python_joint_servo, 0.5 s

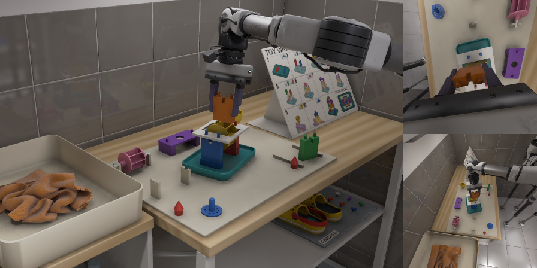R joints -74 105 91 103 85 93 -127, 697 230 176, -3 21 -98, 99 15 0, 55. Torso joints 639. Base. Camera 27 1183 590, 57 -73 -38, -78 -62 2
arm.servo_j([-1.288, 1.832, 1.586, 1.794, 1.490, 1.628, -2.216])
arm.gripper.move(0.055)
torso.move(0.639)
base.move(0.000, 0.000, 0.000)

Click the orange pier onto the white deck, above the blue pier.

arm.servo_j([-1.287, 1.801, 1.627, 1.715, 1.530, 1.599, -2.146])
arm.gripper.move(0.045)
